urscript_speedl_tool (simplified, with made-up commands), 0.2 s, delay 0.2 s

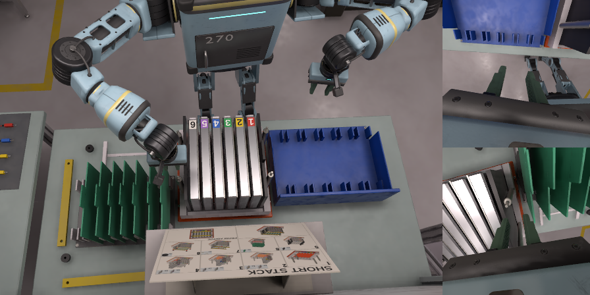R -146 1053 352, 0 100 1, -100 0 -6, 26. L 336 1020 607, 0 100 0, -99 0 11, 39. Base. Camera 2119, 1 93 37, 100 -1 0

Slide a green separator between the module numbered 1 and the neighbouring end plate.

right: speedl(in_tool([0.107, 0.065, 0.002, 0.00, 0.00, 0.00]), a=5)
right: rq_move(195)
left: speedl(in_tool([0.000, 0.000, 0.000, 0.00, 0.00, 0.00]), a=5)
left: rq_move(165)
set_base([0.000, 0.000, 0.00])
